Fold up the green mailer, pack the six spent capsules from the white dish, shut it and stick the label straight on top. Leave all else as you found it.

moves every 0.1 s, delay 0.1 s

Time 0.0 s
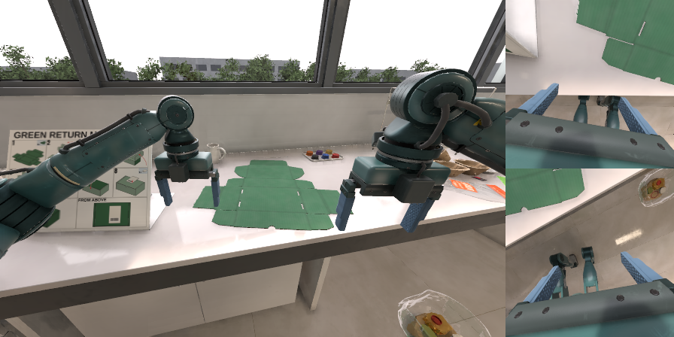C525 R553556309500600499600500497110e615534281 L461563337500600501600500497110e403541302 E502526

hold
R500498500 L500498500
R500493500e500493500 L500493500e500493500
R500486500e500486500 L500486500e500486500
R500480500e500480500 L500480500e500480500
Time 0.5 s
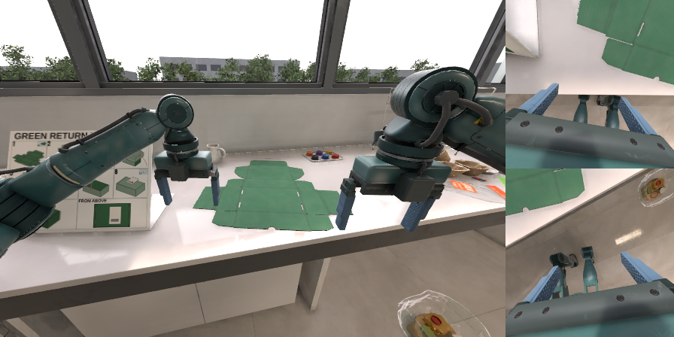C525 R553556309500600499600500497110e615535281 L461562337500600500600500497110e403541302 E502526

R500475500e499477501 L500475500e501477500
R500474500e499476501 L500474500e501476501
R500475500e499477500 L500475500e500476501
R500479500e500480500 L500479500e500480500
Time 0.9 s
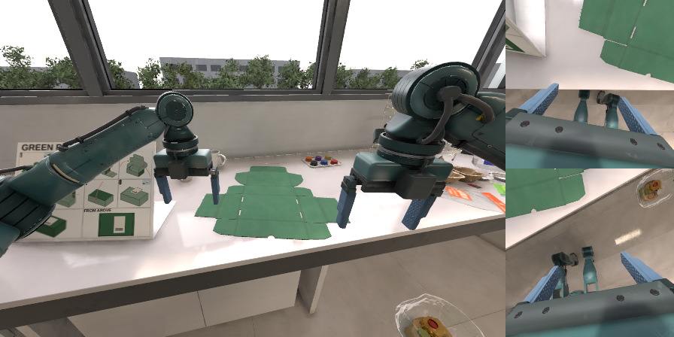C525 R553555309500600499600500497110e615535281 L461561337500600501600500497110e403541302 E502526

R500482500e500481500 L500482500e500482500
R500482500e500481500 L500482500e500481500
R500481500e500480500 L500480500e500480500
R500478500e500479500 L500478500e500479500
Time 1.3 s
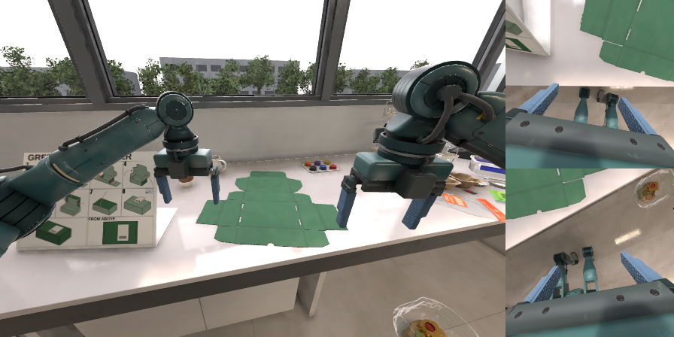C525 R553554309500600499600500497110e615534281 L461561337500600501600500497110e403541302 E502526

R500479500e500479500 L500480500e500479500
R500480500e500480500 L500481500e500480500
R500481500e500481500 L500481500e500481500
R500482500e500481500 L500481500e500481500
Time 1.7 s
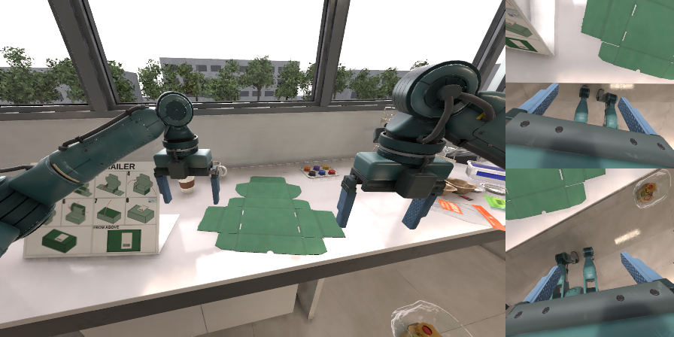C525 R553554309500600499600500497110e615534281 L461561337500600501600500497110e403541302 E502526

R500484500e501481499 L500483500e499481500
R500489500e502485499 L500489500e499485499
hold
hold
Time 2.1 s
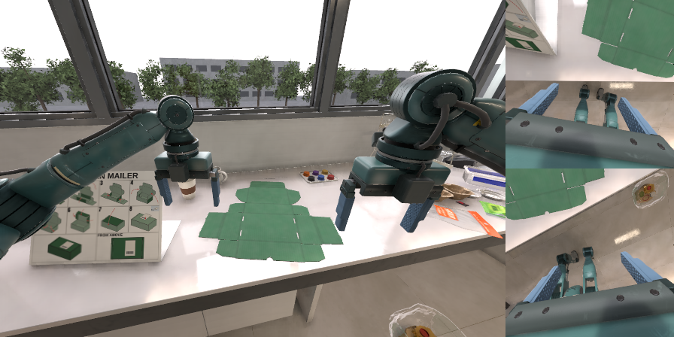C525 R553557309500600499600500497110e615535281 L461563337500600500600500497110e403542302 E502526

hold
hold
hold
B501500500
B508497499
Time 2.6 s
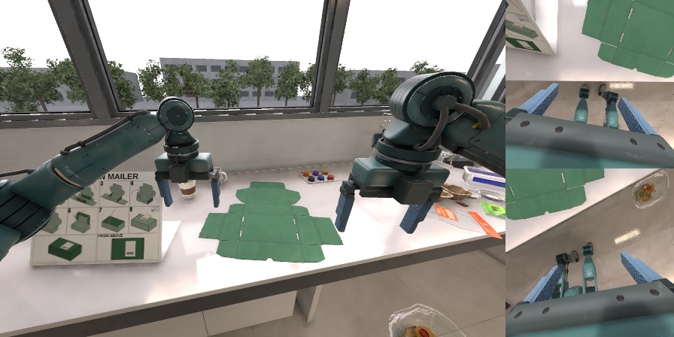C525 R553557309500600499600500497110e615535281 L461564337500600500600500497110e403541302 E502526

B520492497
B534486496
B545481494
B553478493
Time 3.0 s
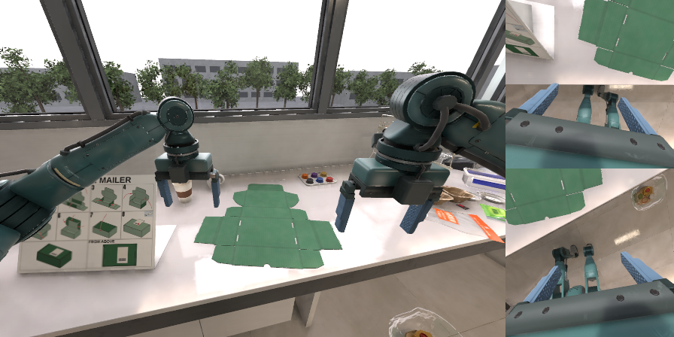C525 R553557309500600500600500497110e615535281 L461563337500600501600500497110e403541303 E502526

B556477493
B555478494
B551479494
B543482494
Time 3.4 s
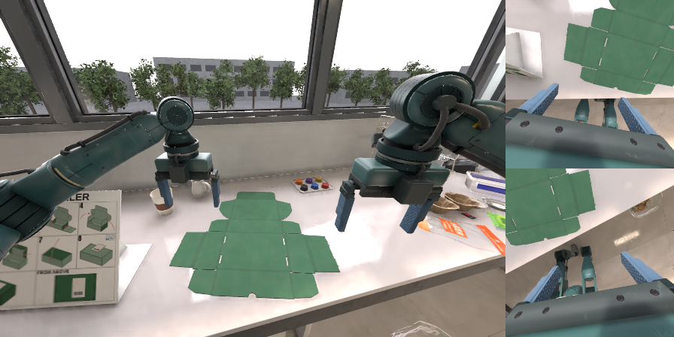C525 R553557309500600499600500497110e615535281 L461564337500600500600500497110e403541302 E502526

B532487495
B519492498
hold
hold
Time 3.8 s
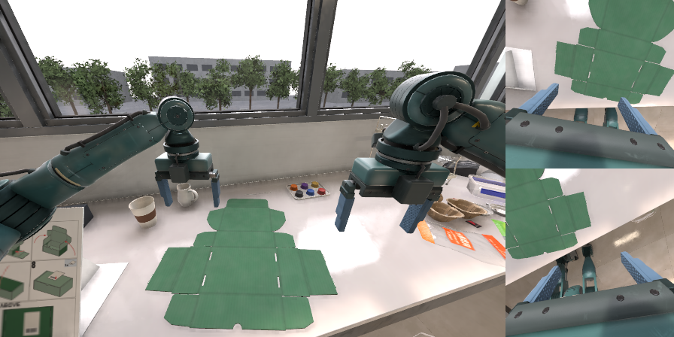C525 R553557309499600499600500497110e615535280 L461564337500600500600500497110e402541302 E502526

hold
hold
hold
hold
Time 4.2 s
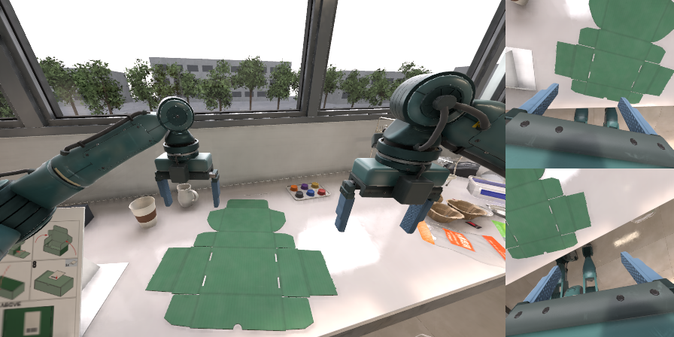C525 R553557309500600499600500497110e615535281 L461563337500600501600500497110e403541302 E502526

hold
E500506
E498526
E496554
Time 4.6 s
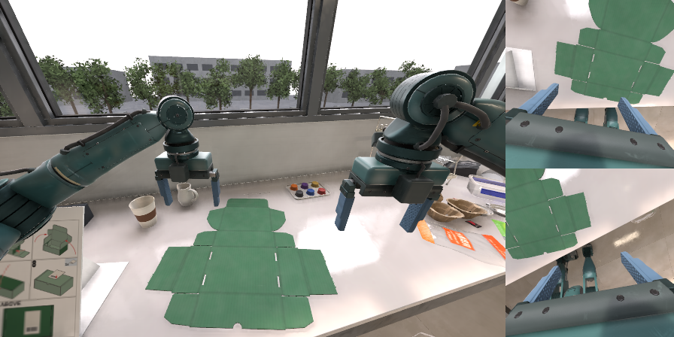C526 R553557309500600499600500497110e615535281 L461563337500600501600500497110e403541302 E502526

E494574
E494573
E496551
hold
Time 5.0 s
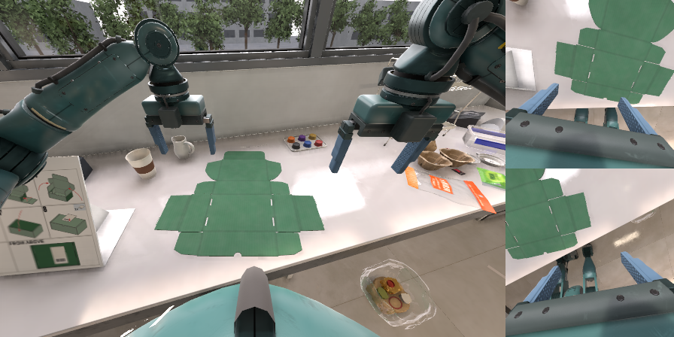C542 R551551313500600499600500500110e614529286 L458557339500600501600500499110e401535303 E500542

hold
hold
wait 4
R499500500
R497501499499501502500
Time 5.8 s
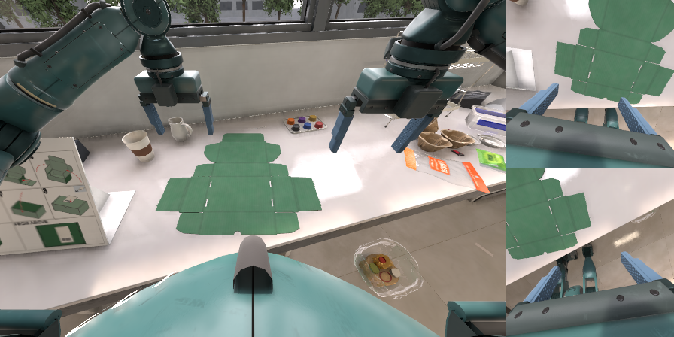C545 R551550314500600499600500500110e614528287 L458556340500600501600500500110e401534303 E500546

R493501498499502504500
R490502497498503506500e501498498
R487502495497503507500e503499497
R483502493496504509500e503500497
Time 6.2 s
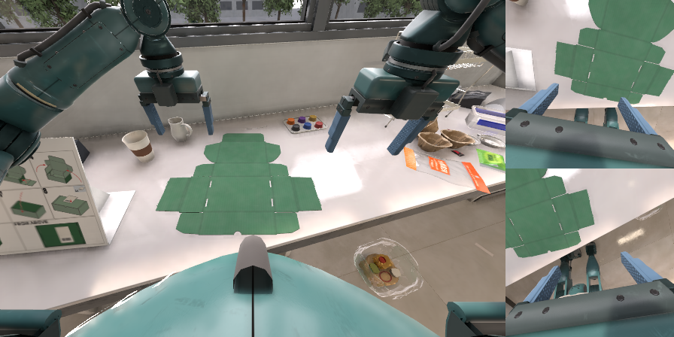C545 R548550313495600498600505497110e614528287 L458556340500600501600500500110e401534303 E500546

R479501492495506511500e503500497
R476500491494508513500e503498496
R474498490492509515500e505501495
R471496489491510517500e504501495
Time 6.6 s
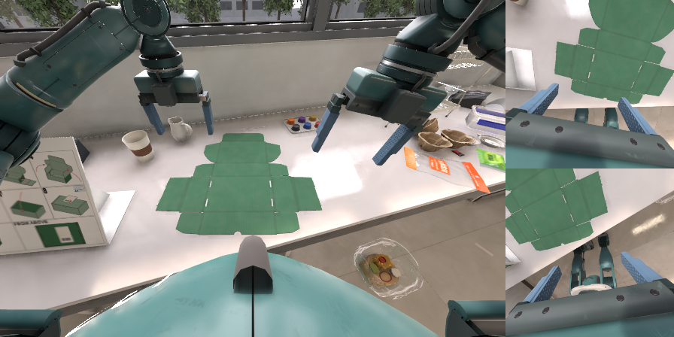C545 R540551310479597492597520488110e615527286 L458556340500600501600500500110e401534303 E500546

R469493488489512518500e504501495
R467489488486514519500e505500494
R466485488483516520500e504498494
R466480490481517521500e505499493
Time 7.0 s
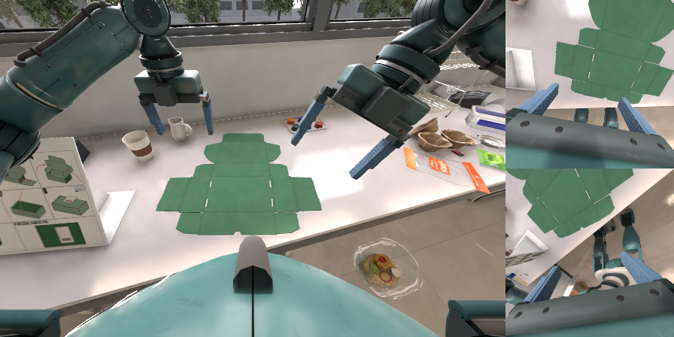C545 R527548305453587482585540467110e616527284 L458556340500600501600500500110e401534303 E500546

R467475493479519522500e506501492
R468471497476520522500e506502493
R471467502474522523500e505500492
R475464508471523523500e505501492
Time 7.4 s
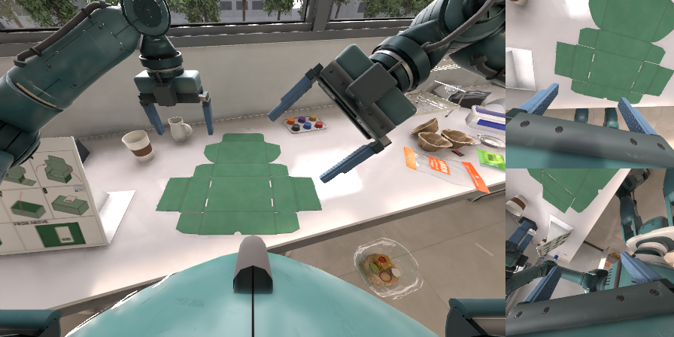C545 R513538302424561477558546432110e618527281 L458556340500600501600500500110e401534303 E500546

R480462515468524523500e506501491
R486462524465525523500e506501491
R493464532464526523500e506502491
R501468539462527524500e506502490
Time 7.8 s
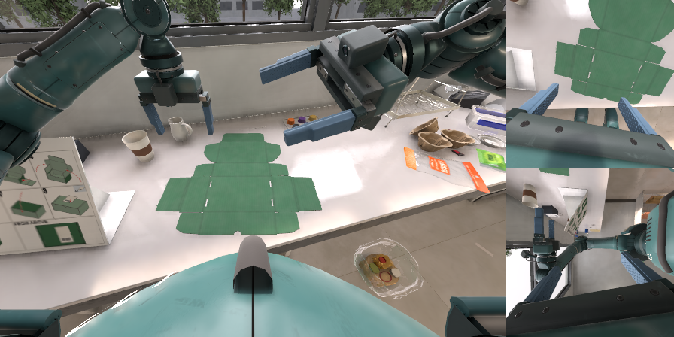C545 R504522308403523488516519403110e621527278 L458556340500600501600500500110e401534303 E500546

R509474546461527524500e506501490
R517482551460527523500
R525491555459528524500
R533502556459529524500
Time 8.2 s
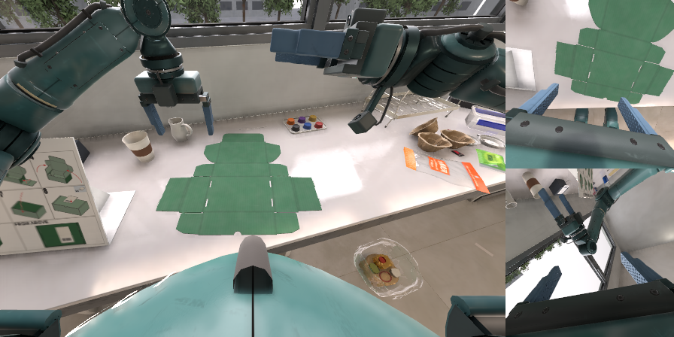C545 R507511327403493524481461410110e623528274 L458556340500600501600500500110e401534303 E500546

R540513554459530524500
R547523550460531524500
R552533542461531523500
R556543535460531524500
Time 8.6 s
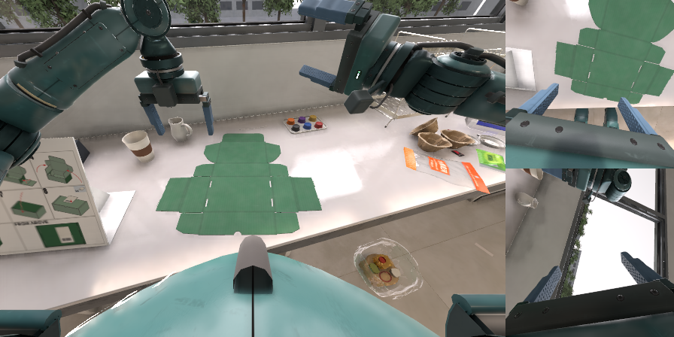C545 R523516349427491568475411461110e625528270 L458557340500600501600500500110e401534303 E500546

R557550526458532526500
R553556517456532528500e502499495
R541560509456530530500e499498502
R526563506458529530500e493498514
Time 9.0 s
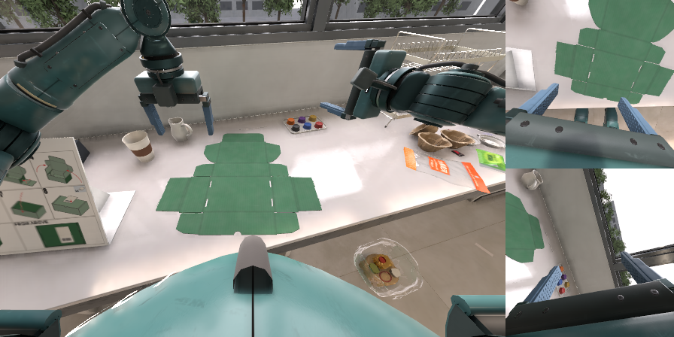C545 R546536361463522591509404527110e627529266 L458556340500600501600500500110e401534303 E500546

R513566503459529528500e489501524
R504564499461529525500
R497560494464529522500
R492555489467528518500
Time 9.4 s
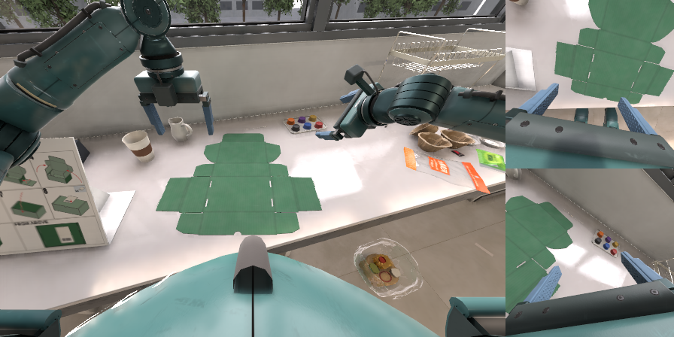C545 R554564362483563576562447558110e623530274 L458556340500600501600500500110e401534303 E500546

R489549484469526514500
R488544481471525511500
R488537479474523508500
R488531478476521506500e484512519
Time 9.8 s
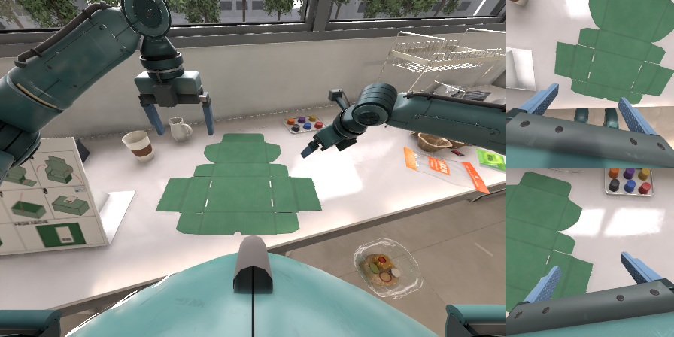C545 R549585356490589545590488542110e616533286 L458557340500600501600500500110e401534303 E500546

R488526479479519504500e485513516
R489522480481516502500e486510514
R490516482484513501500e487508512
R491512484487511500500
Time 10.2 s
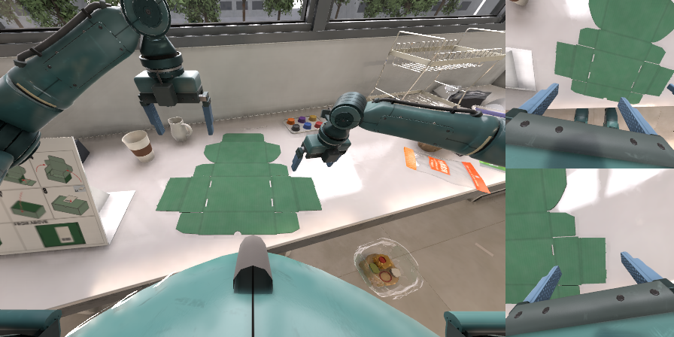C545 R544597346493598517599504516110e609538293 L458556340500600501600500500110e401534303 E500546

R493510487490509500500
R495507490493506500500
R497504494495504500500
R499502497
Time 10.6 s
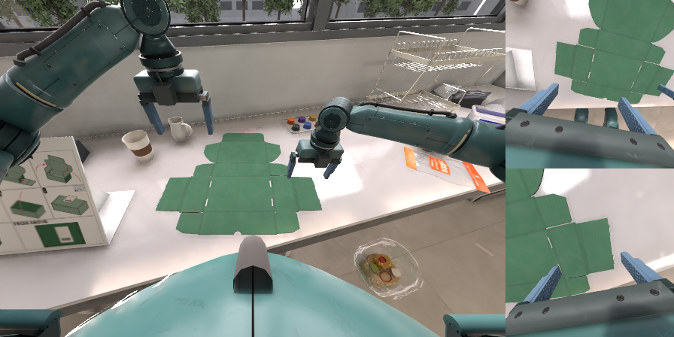C545 R541601341495600502600505501110e606540296 L458556340500600501600500500110e401534303 E500546

hold
hold
R500500500500500500490 L497502500500500500490
R499503500 L484514500e482497488
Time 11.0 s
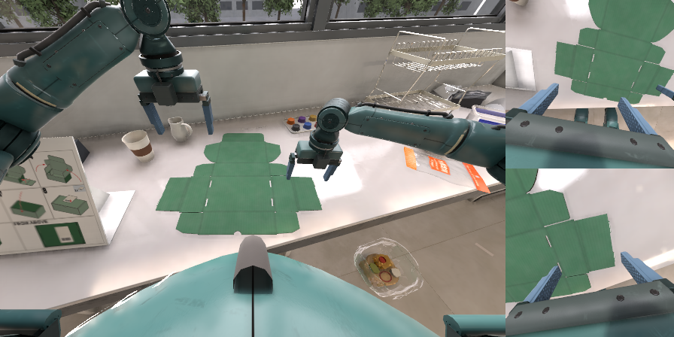C545 R541601340495600500600505500110e605540296 L458556340500600501600500500110e401534303 E500546

R499507500 L469527500500500499500e468494477
R499509500 L461533499e464493471
R499509500 L462535499500500498500e468504472
R500509500500499500500 L466537500e475513476
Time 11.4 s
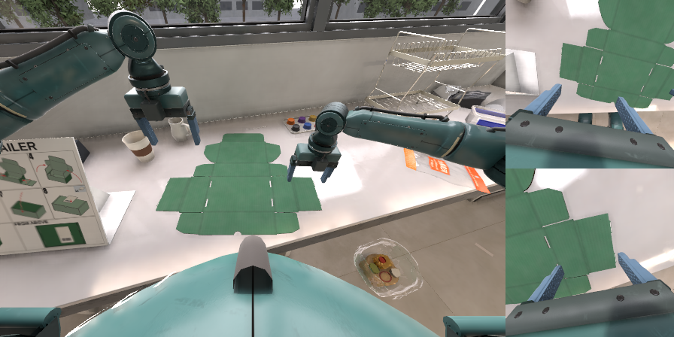C545 R541604340495600500600505499100e605541296 L447566340501600501600499500100e390532295 E500546

R500508501 L470542500499500499500e480516479
R500509500 L477546499499500499500
R500508500 L484548500
R500509500 L491550500500500499500
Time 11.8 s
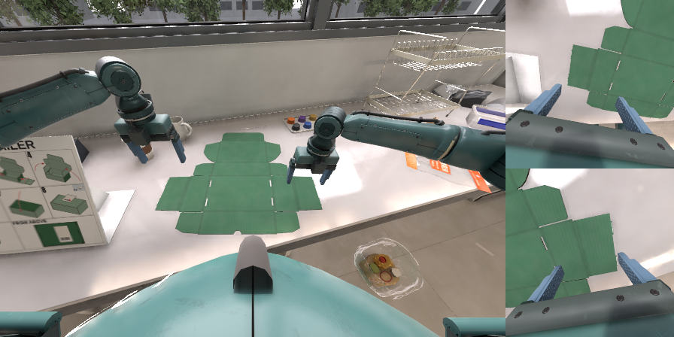C545 R541607340495600500600505500100e605542296 L434582340503600500600497500100e381538286 E500546

R500509500 L496551500500500499500
R501509501 L499552500
R501508500 L500548499501500499500
R500505500 L501530499
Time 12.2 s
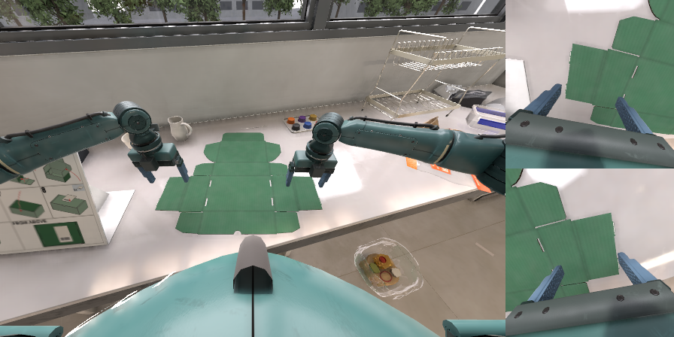C545 R541610340495600500600505500100e605544296 L432604340504600500600496500100e380546284 E500546

R500502500 L500510500
hold
hold
L500500500
R501502500 L499502501
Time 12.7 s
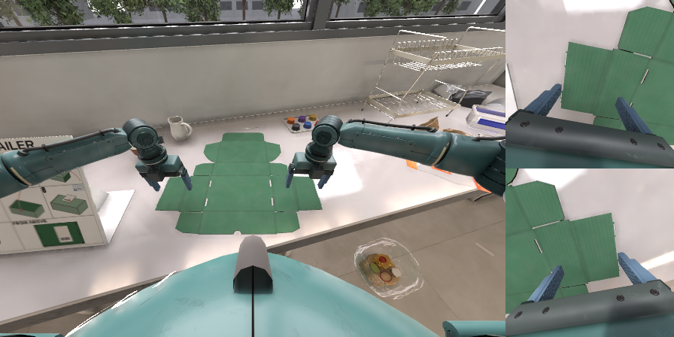C545 R541612340495600500600505500100e605545296 L432612340505600500600495500100e380549283 E500546

R505512502 L496512504
R509523504 L492523507499500499500
R507524504 L494523505
R502518502 L498518502500500500500
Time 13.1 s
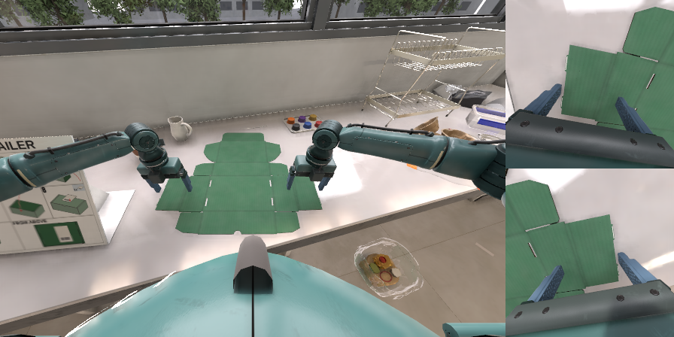C545 R543617341495600500600505500100e605547296 L430617342505600500600495500100e381551284 E500546

R497508500 L503509500
R495503501 L505509500
R492503500500500500500 L508508500
R489502500 L511507500
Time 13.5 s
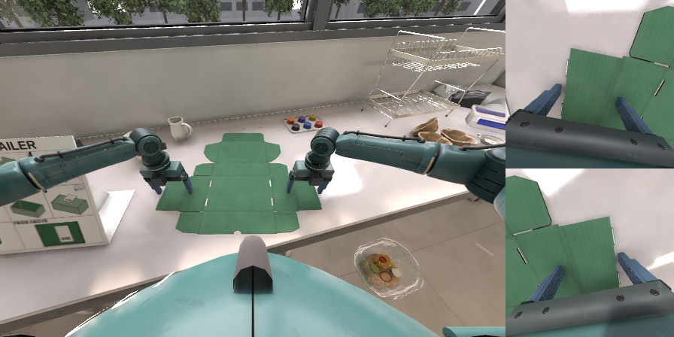C545 R543621341496600500600504500101e604549297 L430620343503600500600497500101e382552285 E500546

L511507499
L510506499
R496502501 L508496499
L510485499
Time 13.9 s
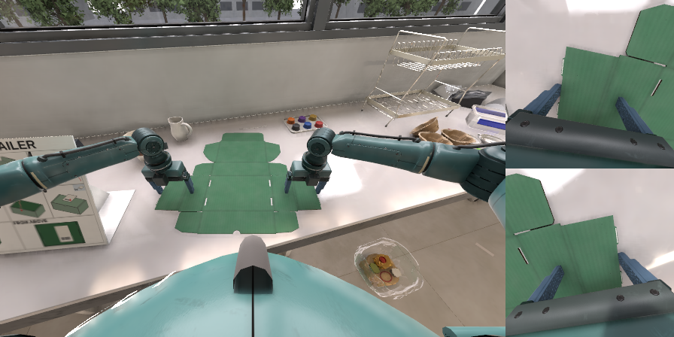C545 R541621341497600500600503500101e603549297 L431620343502600501600497501101e382553285 E500546

L514474500
L520471500
L525474500
L525481500
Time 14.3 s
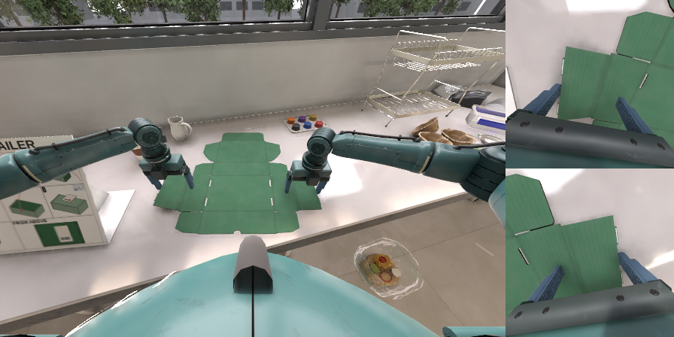C545 R542621341497600500600503500101e603549297 L433611342503600500600497501102e382550286 E500546

L508497500
L488513500
L478524500
L481528500e493504489
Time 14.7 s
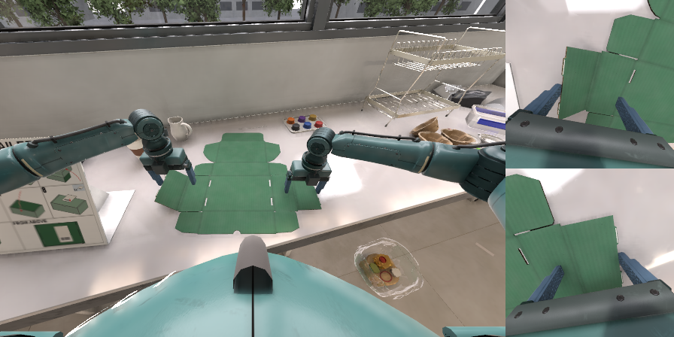C545 R541621341497600500600503500101e602549297 L434608342503600500600497500100e382549287 E500546

L492529500
L504528500
L510517500
R498500500 L512508500
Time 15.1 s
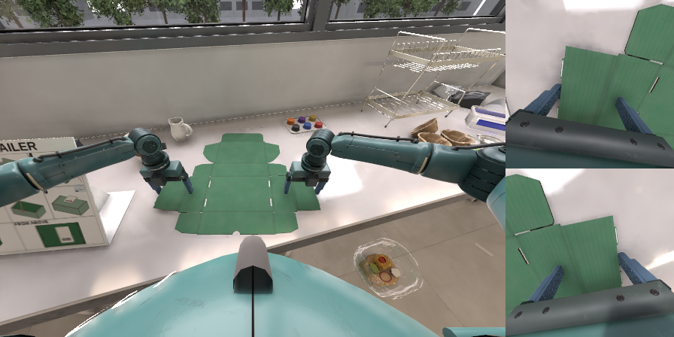C545 R541622341497600500600503500101e602550297 L431620342505600500600495500100e382553284 E500546

R504491501 L518508501
R510479501 L525507501
R510472502 L530507501
R506472502 L531507501
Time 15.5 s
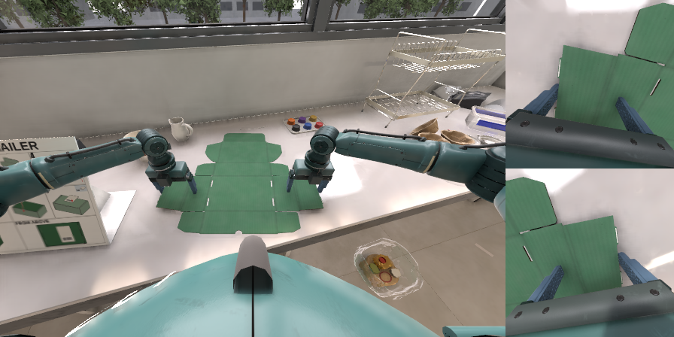C545 R544618342496600500600504500101e605548296 L434621343503600500600497501102e384554287 E500546

R500475502 L530507500
R498481502 L529507501
R509495502 L517502500
R522509501e511499490 L504495499
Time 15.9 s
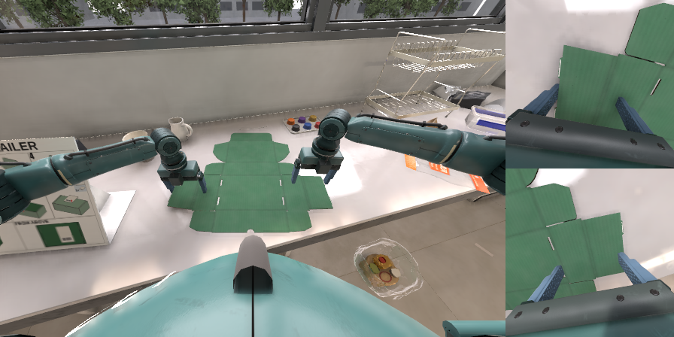C545 R545608342496600500600504500100e607544295 L443621344503600501600497501101e389555291 E500546

R523513501 L498482499
R515507503 L497471503
R500500519 L508475519
R485496537 L519486537
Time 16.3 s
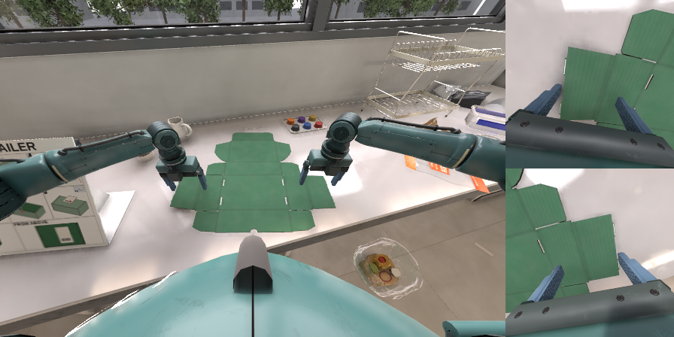C545 R553611343495600500600505500100e610544291 L443614344505600500600495500100e387553291 E500546

R474499544 L528498544e539497532
R469505542 L532504541
R466510538 L535509537
R467512533 L534513534
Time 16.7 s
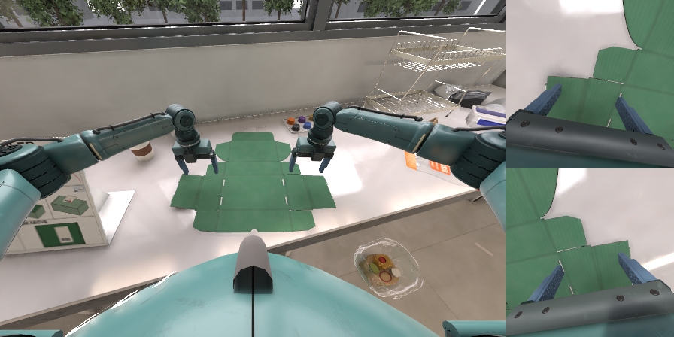C545 R544611359495600500600505500100e596546302 L454611360506600499600494500100e402552302 E500546

R478509521 L522510522
L508504508
hold
hold
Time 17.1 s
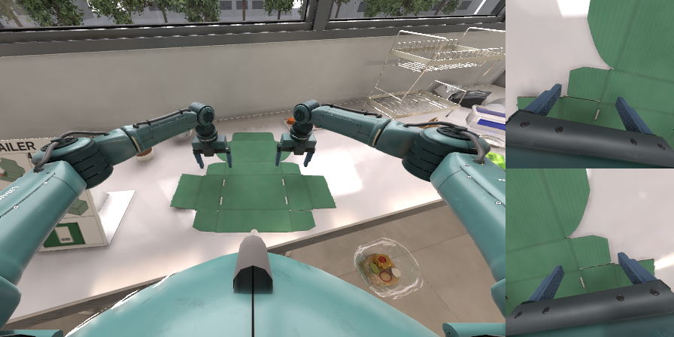C545 R535615368495600500600505500100e583548308 L463615369506600499600494500100e416553308 E500546

L500501500
hold
R507498495e509495497 L493497495
R519493486 L481492486
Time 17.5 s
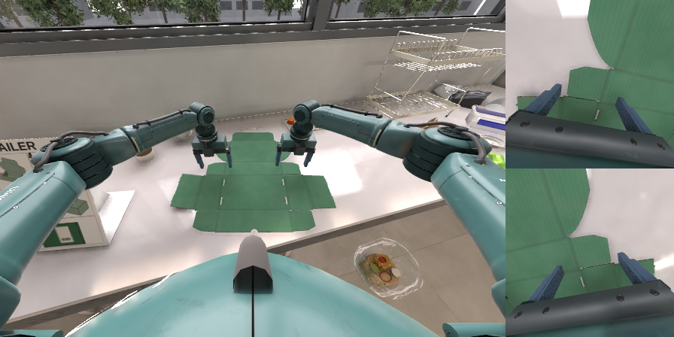C545 R535615368495600500600505500100e583548308 L463615369505600500600495500100e416553308 E500546

R527490478 L472489478
R530491474 L470489474
R528496472 L471493472
R524501469 L475499469
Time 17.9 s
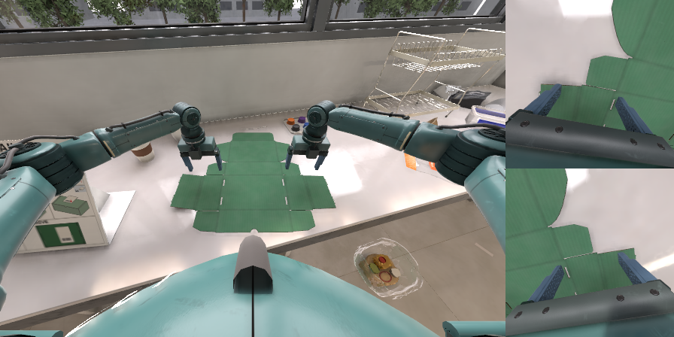C545 R545612360495600501600505500100e596546302 L453611361505600500600495500100e403552303 E500546

R521506466 L478505465
R519508466e527498477 L481508464e471499475
R514514473 L486513472e480501481
R506522487 L493519486500499500500e492504491
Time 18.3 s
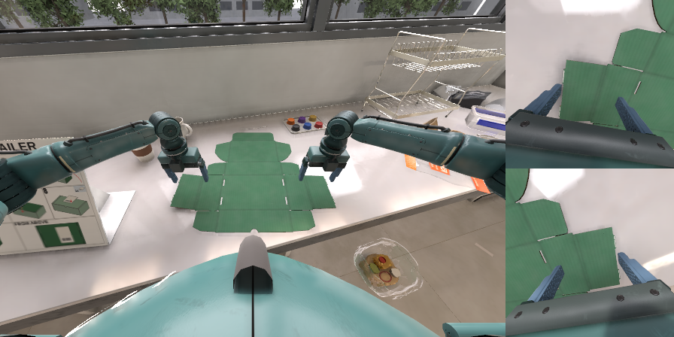C545 R554613346495600501600505500100e609545292 L443612347505600500600495500100e389552292 E500546

R501527497 L498524497
R500522501 L501523501
R498513500 L504516500
R496508500 L507510499
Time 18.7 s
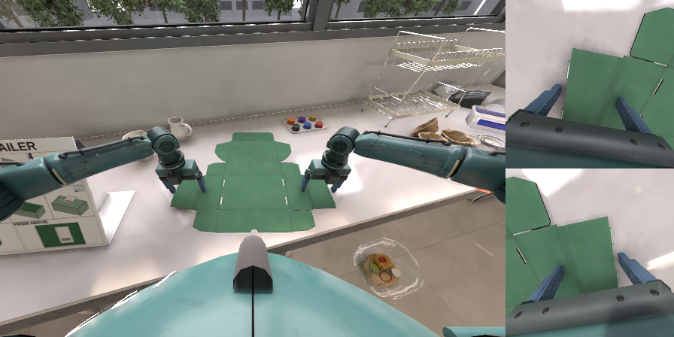C545 R556622343495600500600505500100e610548290 L442620344505600501600495501100e387555290 E500546

R493507500 L510509499
R490507500 L514509499
R489507500 L515509499
hold
